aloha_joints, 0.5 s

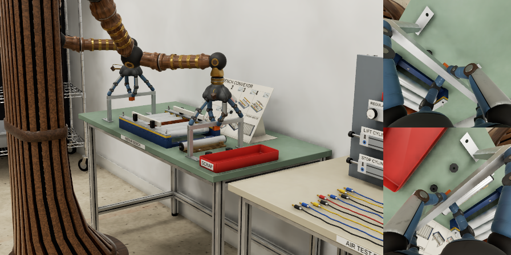R joints -40 44 92 97 -44 -94 -145, 605 -393 947, 0 0 -100, 0 100 0, 13, tips 0 -16 177, 142 0 160, 0 17 178, -143 0 160. L joints 75 50 -95 95 50 -89 -68, 607 438 949, 0 0 -100, 0 100 0, 13, tips 0 13 178, 141 0 161, 0 -19 178, -141 0 162. Torso joints 581. Base. Camera -933 -2466 1568, 54 80 -24, 83 -56 0
[1.310, 0.879, -1.665, 1.651, 0.872, -1.547, -1.192, 0.07, 0.000, 0.013, 0.178, 0.141, 0.000, 0.161, 0.000, -0.019, 0.178, -0.141, 0.000, 0.162, -0.707, 0.764, 1.600, 1.687, -0.763, -1.637, -2.535, 0.07, 0.000, -0.016, 0.177, 0.142, 0.000, 0.160, 0.000, 0.017, 0.178, -0.143, 0.000, 0.160, 0.581, 0.000, 0.000, 0.000]

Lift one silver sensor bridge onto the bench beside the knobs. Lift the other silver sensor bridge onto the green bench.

[1.311, 0.878, -1.666, 1.652, 0.868, -1.546, -1.191, 0.09, 0.000, 0.016, 0.179, 0.141, -0.001, 0.161, 0.000, -0.022, 0.178, -0.140, 0.000, 0.162, -0.713, 0.760, 1.602, 1.691, -0.758, -1.631, -2.533, 0.09, 0.000, -0.018, 0.177, 0.143, 0.000, 0.159, 0.000, 0.020, 0.178, -0.143, 0.001, 0.160, 0.581, 0.000, 0.000, 0.000]
